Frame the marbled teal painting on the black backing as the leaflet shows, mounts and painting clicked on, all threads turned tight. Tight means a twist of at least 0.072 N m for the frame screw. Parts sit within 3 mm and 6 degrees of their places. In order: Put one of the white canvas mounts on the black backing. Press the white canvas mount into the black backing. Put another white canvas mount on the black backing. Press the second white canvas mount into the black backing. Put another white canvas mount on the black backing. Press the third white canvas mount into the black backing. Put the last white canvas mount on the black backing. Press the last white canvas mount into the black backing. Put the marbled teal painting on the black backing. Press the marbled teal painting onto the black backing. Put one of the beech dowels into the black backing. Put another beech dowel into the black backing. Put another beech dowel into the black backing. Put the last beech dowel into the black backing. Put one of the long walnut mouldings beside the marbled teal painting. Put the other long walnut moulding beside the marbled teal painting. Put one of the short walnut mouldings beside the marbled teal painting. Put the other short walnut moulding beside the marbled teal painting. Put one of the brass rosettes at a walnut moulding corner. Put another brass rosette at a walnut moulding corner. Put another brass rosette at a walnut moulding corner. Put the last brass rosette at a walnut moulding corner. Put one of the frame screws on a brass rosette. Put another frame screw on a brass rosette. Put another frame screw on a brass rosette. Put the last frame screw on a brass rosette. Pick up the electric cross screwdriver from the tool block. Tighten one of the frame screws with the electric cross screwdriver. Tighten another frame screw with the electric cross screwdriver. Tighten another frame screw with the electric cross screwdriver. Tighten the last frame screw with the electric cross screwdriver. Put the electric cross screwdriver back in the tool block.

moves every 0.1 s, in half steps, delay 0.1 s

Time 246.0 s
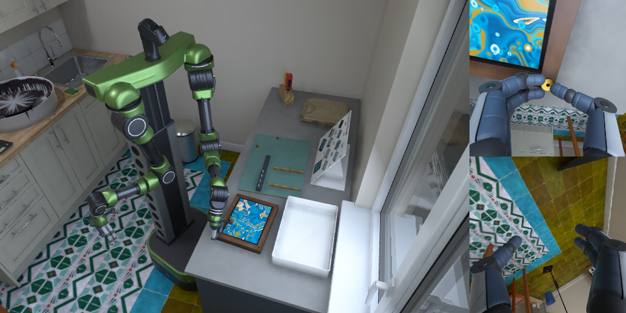C542 R334838488518594471575468443084t500449646i512550647m488550647e400793553 L467848497500600500474500404006t500512628i512488631m488489631e456792599

Lt500499500i500501500m500501500
Lt500501500i500499500m500499500
Lt500502500i500497500m500497500
Lt500504500i500496500m500496500
Lt500506500i500495500m500493500
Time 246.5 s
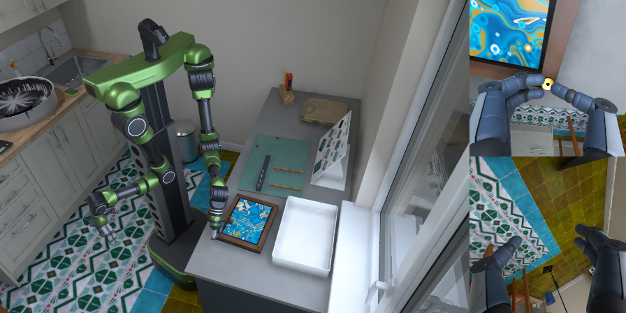C542 R334838488518594471575468443084t500449646i512550647m488550647e400793553 L467848497500600500474500404010t500514629i512486631m488487631e456792599

Lt500505501i500496500m500495500
hold
hold
L499490502t500501500
L499478502
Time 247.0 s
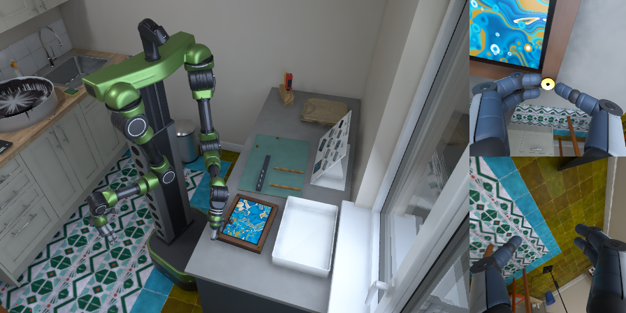C542 R334838488518594471575468443084t500449646i512550647m488550647e400793553 L467848497500600500474500404019t500518629i512482631m488482631e456792599

L499466502
L499460502
L501468503
hold
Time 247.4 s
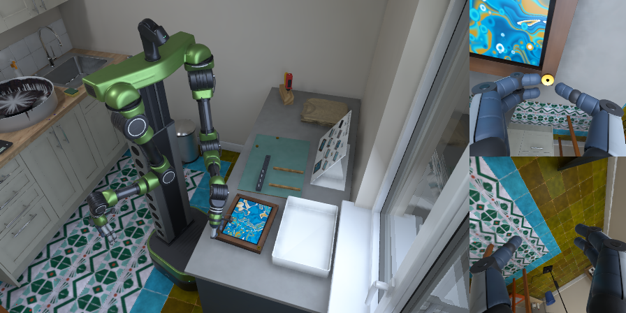C542 R334838488518594471575468443084t500449646i512550647m488550647e400793553 L467843497500600500474500404020t500519629i512482631m488482631e456792599

hold
hold
L499498502
hold
L501498507t500501500i500499500m500499500
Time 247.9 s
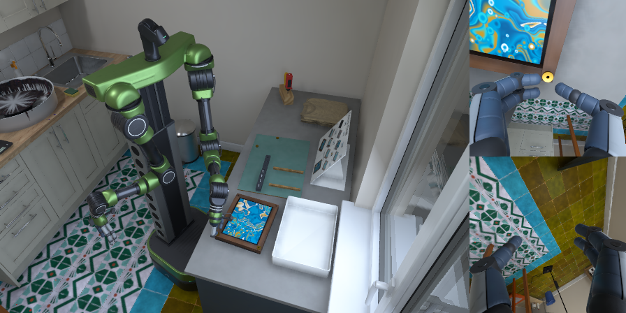C542 R334838488518594471575468443084t500449646i512550647m488550647e400793553 L467841497500600500474500404020t500519629i512482631m488482631e456792599

L513494528500494500500
L530490558500488500500
L549490589500484500500
L562492613503484499500
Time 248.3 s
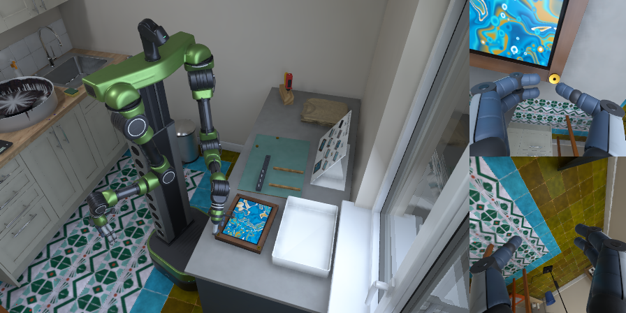C542 R334838488518594471575468443084t500449646i512550647m488550647e400793553 L470840504500600500478500402022t500520629i512481631m488481631e455793605

L569494625503484499500
L571494631503486499500
L572496633502488501500
L572496633502488501500
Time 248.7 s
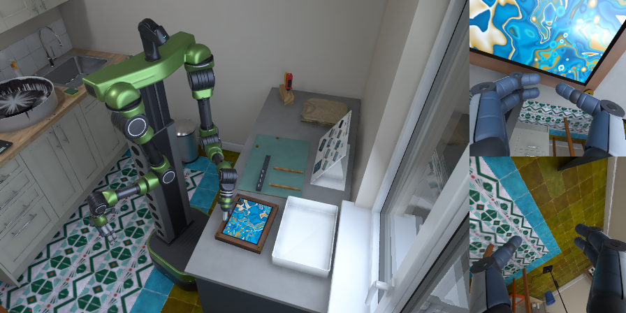C542 R334838488518594471575468443084t500449646i512550647m488550647e400793553 L482839523500600501486501401022t500520629i512481631m488481631e453795619

L572498633504488502500
L572498633504488502500
L570498633502490501500
L569498634502490501500
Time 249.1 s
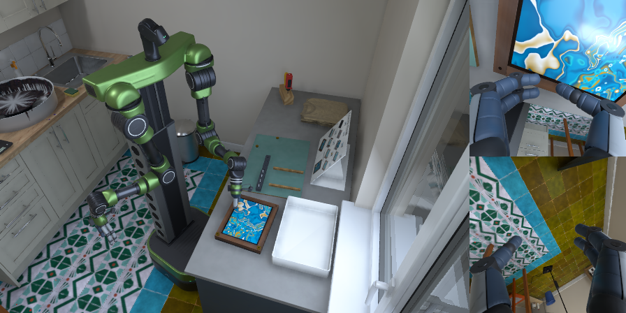C542 R334838488518594471575468443084t500449646i512550647m488550647e400793553 L493839544498600502492501400022t500520629i512481631m488481631e447795630

L569498634503490499500
L569500634503488499500
L569502634501488498500
L569502636500486500500
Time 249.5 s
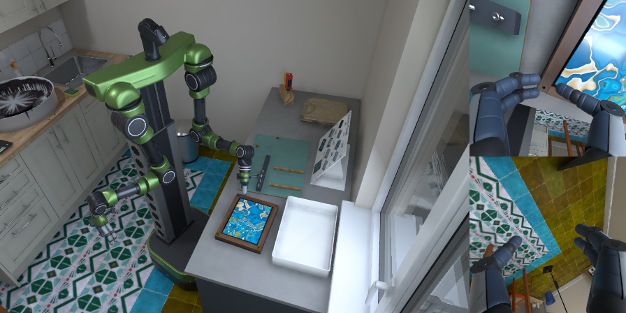C542 R334838488518594471575468443084t500449646i512550647m488550647e400793553 L504839564498600502498502400022t500520629i512481631m488481631e439794634

L567502635500486500500
L566502637501484498500
L563502638499484497500
L563504638500482496500
